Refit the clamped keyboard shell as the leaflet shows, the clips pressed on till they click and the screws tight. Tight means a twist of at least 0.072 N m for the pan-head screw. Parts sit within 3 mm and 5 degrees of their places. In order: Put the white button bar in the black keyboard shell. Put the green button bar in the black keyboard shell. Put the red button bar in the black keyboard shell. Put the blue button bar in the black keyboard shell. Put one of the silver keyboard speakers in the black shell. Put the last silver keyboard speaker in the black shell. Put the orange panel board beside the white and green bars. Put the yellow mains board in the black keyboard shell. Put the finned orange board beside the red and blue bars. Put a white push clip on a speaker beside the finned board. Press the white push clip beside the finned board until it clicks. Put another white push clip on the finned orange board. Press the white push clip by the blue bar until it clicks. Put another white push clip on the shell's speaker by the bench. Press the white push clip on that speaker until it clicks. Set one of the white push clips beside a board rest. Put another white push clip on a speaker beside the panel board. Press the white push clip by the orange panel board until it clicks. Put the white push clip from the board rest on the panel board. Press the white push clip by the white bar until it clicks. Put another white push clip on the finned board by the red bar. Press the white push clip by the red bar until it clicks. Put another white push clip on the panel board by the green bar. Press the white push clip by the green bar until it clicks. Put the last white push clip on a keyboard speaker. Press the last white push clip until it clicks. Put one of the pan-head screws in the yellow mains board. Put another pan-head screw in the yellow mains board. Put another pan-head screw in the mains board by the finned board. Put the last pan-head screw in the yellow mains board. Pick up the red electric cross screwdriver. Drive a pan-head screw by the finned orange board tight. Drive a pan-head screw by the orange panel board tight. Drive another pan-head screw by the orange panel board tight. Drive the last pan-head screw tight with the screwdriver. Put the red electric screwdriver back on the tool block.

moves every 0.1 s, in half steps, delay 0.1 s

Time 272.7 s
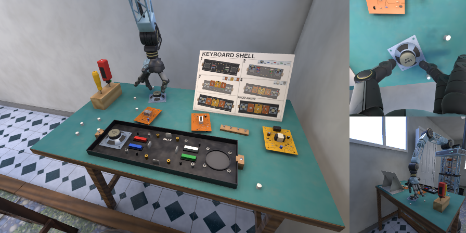C537 R465615473500600501412500547060t500457676i530623659m500541678r470619662e454449409

hold
hold
R500510500
R500520500
R498526499
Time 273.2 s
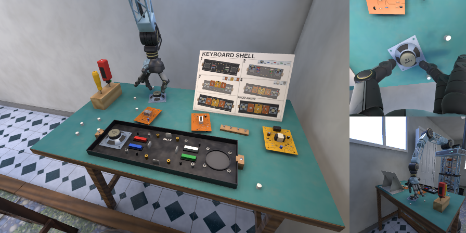C537 R466616473500600501412500547060t500457676i530623659m500541678r470619662e454451409

R500526500500498500500
R500524500
R500518500t500502500i500502498m500498500
R502508501t500505500m500495500
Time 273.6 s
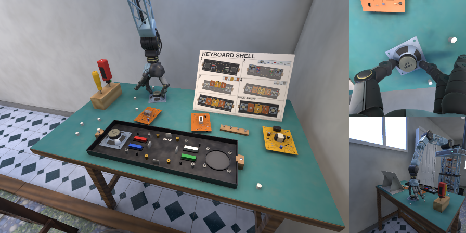C537 R465622473500600500411500546060t500457676i530623659m500541678r470619662e454456409

R500504500m500495500
Rt500505500m500495500
Rt500505500m500495500
Rt500505500m500495500
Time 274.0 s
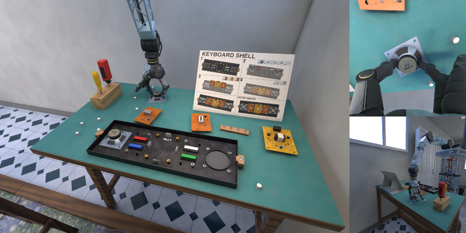C537 R465622473500600500411500546050t500462676i530622660m500535678r470619662e454457409

Rt500501500m500499500
Rt500504499i500502498m500492498r500505496
Ri500499500m500491498r500503498
Rt500505499i500498501r500501499
Ri500499501r500498501
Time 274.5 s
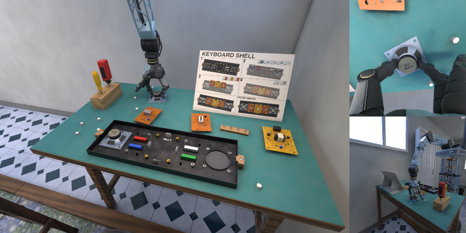C537 R465622473500600501411499546046t500464676i530619662m500533678r470621660e454457409

R501496498r500498502
R501480498t500506499i500503498r500495503
R502458494t500507499i500501499m500492498r500494504
R516444474i500499501m500490498
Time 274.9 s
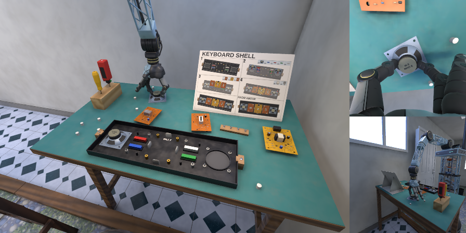C537 R466620473500600501411500546045t500464676i530618663m500533678r470617664e454452409

R529444449498502499500t500508498i500498502m500488497r500495504
R542454428500504500500t500509498i500496503m500487497r500495504
R547464415499504502500m500486496r500494504
R552472406499506502500t500510498m500484496r500495503
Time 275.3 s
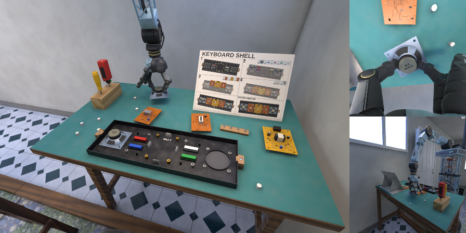C537 R473609460500600501412500548044t500465676i530614666m500533678r470611668e461437404

R552476406499508502500t500511497i500500499m500483495r500495503
R551480404497510500500i500501499m500482495r500495503
R551484404498510499500t500512497i500501499m500481495r500494503
R552486406500508500500t500513497i500502499m500479494r500495503
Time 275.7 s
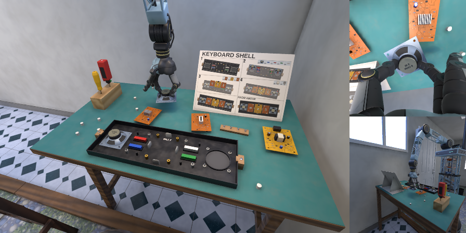C537 R484604440500600500415500553044t500465676i530608670m500533678r470604672e471427396

R554488404499508502500i500502499m500478493r500495503
R552490403499510502500t500514496i500502499r500495502
R552490403498510499500
R552490406498510499500i500499500r500497501
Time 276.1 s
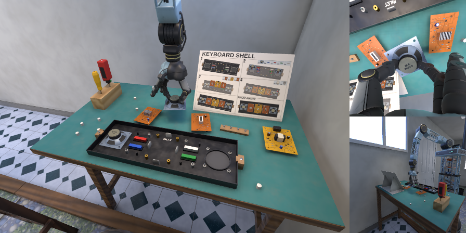C537 R495602419500600501419500559043t500466676i530609670m500532678r470598675e482422386

R551492404499508502500
R552494403499508502500i500498501r500498501
R554494404500510500500i500494503
R551496404498510499500
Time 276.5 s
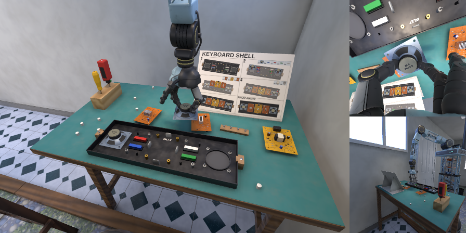C537 R507601398500600500423500564043t500466676i530607670m500532678r470596676e494418373

R551498404498510499500i500494503
R554500404500508500500i500494503
R552504403499508502500
R551510404499508502500i500495502
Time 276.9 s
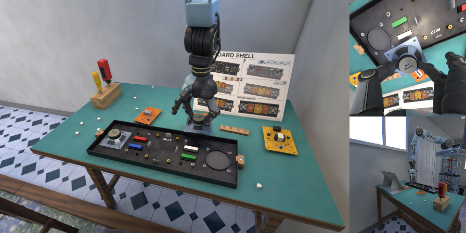C537 R519601377500600500428500569043t500466676i530599674m500532678r470595676e504418358

R550516409500506500500
R545530421
R535542436
R519546461
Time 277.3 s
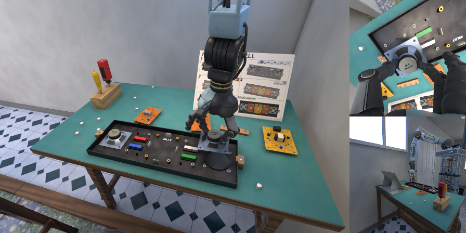C537 R529606358500600500430500572043t500466676i530595676m500532678r470595676e514424344

R507542485
R498526499
hold
R500498500
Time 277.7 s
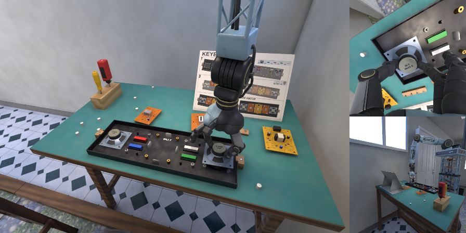C537 R531614355500600500430500572043t500466676i530595676m500532678r470595676e516430344

hold
R500500500
R502506501502502501500
R503514500503504505500
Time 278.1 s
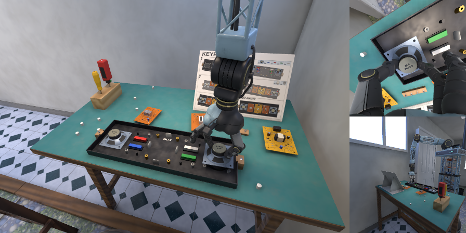C537 R531614355500600500430500572043t500466676i530595676m500532678r470595676e516431343

R501518498
R503518497
R499518502502500501500
R499516502t500510498i500499500m500483496
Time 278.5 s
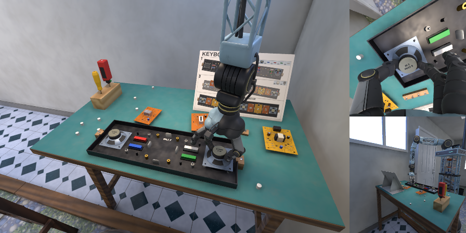C537 R531618355497600502431497573043t500466676i530595676m500533678r470595676e519435339

R501510498t500503499i500499500m500494499
Rt500499500i500501500m500501500
Ri500501500
Rt500499500
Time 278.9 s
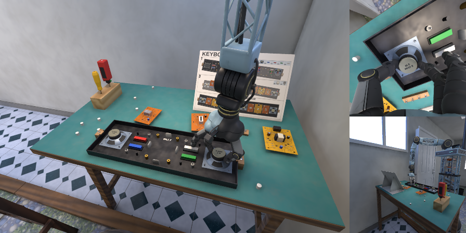C537 R531620355497600502432496573046t500464676i530595676m500534679r470595676e519437338

R500502500t500499500m500501500
Rt500497500m500502500
Rt500495500m500504500
Rt500496500
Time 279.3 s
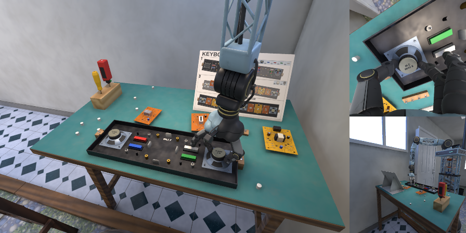C537 R531620355497600502432496573050t500463676i530596676m500536678r470595676e519437338

R500496500t500498500i500514492m500502500r500514493
R500478500i500517491r500520489
R499456504t500501500i500527482m500497499r500527482
R495436525500492500500t500505500m500494499
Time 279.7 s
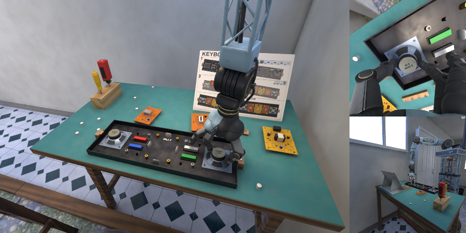C537 R531617355497600502432497573055t500460676i530609669m500538678r470610668e518432338

R492430548498482499500t500508500m500491500e473438530
R489440569498474499500t500511500m500489500e466448547
R485458587498468499500t500502500i500501499m500497500r500501499e468468551
R486474592498464499500t500506499i500497503m500491498r500496503e472486549
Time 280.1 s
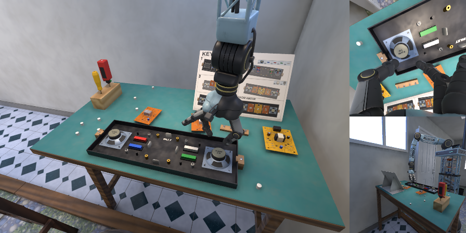C537 R529603367498600501421497562037t500468676i530624657m500528678r470624657e512421346

R486484592498462499500t500501500i500500499m500498500r500501500e475498549
R485494594498462499500i500501499m500501500e476506548
R483502595501464498500t500505499i500499501m500494499r500500501e479518547
R483514592501464498500t500500501i500501499m500500501r500501499
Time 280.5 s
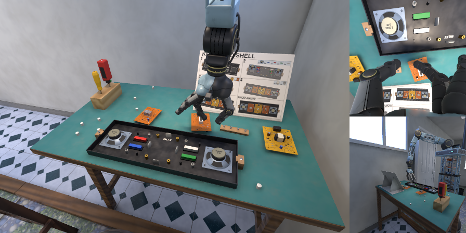C537 R526601387499600500407499537033t500470675i530624657m500526677r470624657e507422357

R484524588501464498500t500500501m500500501
R485542581501468498500t500505499i500498502m500494498r500498502
R488558568501474498500t500502500i500501499m500501500r500501499
R491558542501484498500
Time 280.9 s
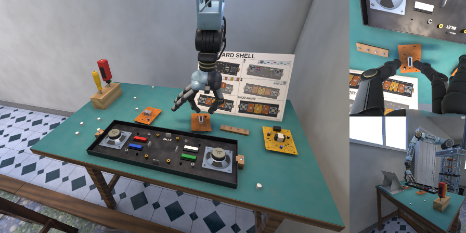C537 R522608406499600500401499512025t500473675i530624658m500522677r470624658e504434365

R496546517
R500524503i500504496
R501508498i500505496
hold
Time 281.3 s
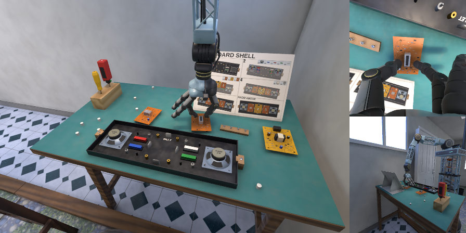C537 R522616410500600500400500507028t500473676i530621660m500525678r470624657e504440368

R500500500500500500500
Ri500501499
R500502500
R500512500
